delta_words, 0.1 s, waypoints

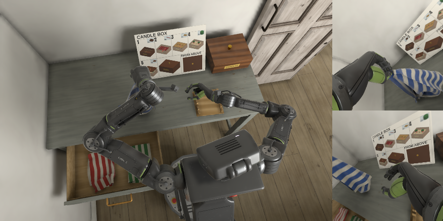R 109 1073 516, -87 46 -16, -18 0 98, 28, tips 15 26 124, 24 69 125, 6 69 125, -10 40 66, -21 39 59. L -128 832 474, -34 92 22, 16 29 -94, 0, tips 17 -43 122, 23 -57 125, 6 -55 124, -10 -43 56, -22 -41 51. Base. Camera 2052, -2 93 36, 100 2 0

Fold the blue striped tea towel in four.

R right 1 tipaway 0 close 1t500500500i500500500m500499500r500500500l500501500 L right 1 away 1t501483492i498511496m500508496r500500500l500500500 B500500500
